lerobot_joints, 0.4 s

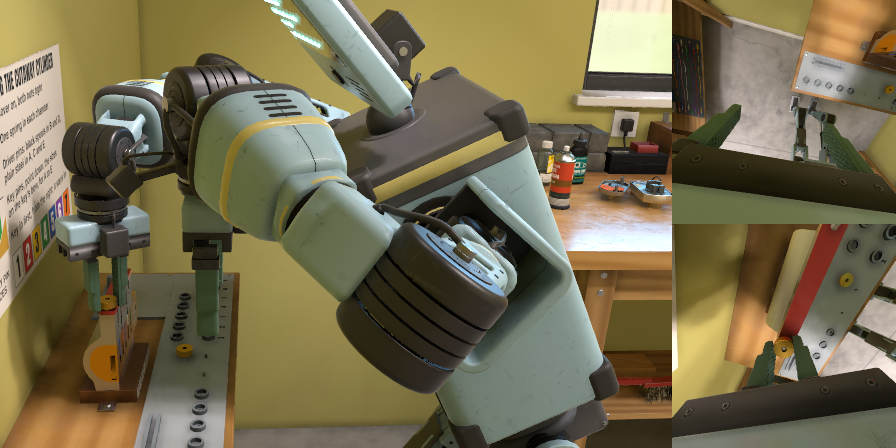R joints 140 -5 -107 70 -62 80 126, 505 82 158, 1 1 -100, -83 -55 -2, 24. L joints 156 67 -95 124 120 -106 61, 351 306 267, 1 0 -100, 0 -100 0, 110. Torso joints 410. Base. Camera 310 1020 608, -12 -93 -34, -99 11 4
{"right_j1.pos": 139.8, "right_j2.pos": -4.7, "right_j3.pos": -107.3, "right_j4.pos": 70.1, "right_j5.pos": -61.7, "right_j6.pos": 80.4, "right_j7.pos": 125.6, "right_grip.pos": 22, "left_j1.pos": 155.6, "left_j2.pos": 67.1, "left_j3.pos": -95.3, "left_j4.pos": 124.0, "left_j5.pos": 120.3, "left_j6.pos": -106.4, "left_j7.pos": 60.7, "left_grip.pos": 100, "t1.pos": 409.6, "forward.pos": 0.0, "left.pos": 0.0, "turn_left.pos": 0.0}

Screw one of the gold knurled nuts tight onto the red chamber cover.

{"right_j1.pos": 141.5, "right_j2.pos": -5.3, "right_j3.pos": -109.7, "right_j4.pos": 70.2, "right_j5.pos": -59.4, "right_j6.pos": 78.8, "right_j7.pos": 146.9, "right_grip.pos": 0, "left_j1.pos": 155.6, "left_j2.pos": 67.1, "left_j3.pos": -95.3, "left_j4.pos": 124.0, "left_j5.pos": 120.2, "left_j6.pos": -106.4, "left_j7.pos": 60.7, "left_grip.pos": 100, "t1.pos": 409.6, "forward.pos": 0.0, "left.pos": -0.1, "turn_left.pos": 0.0}
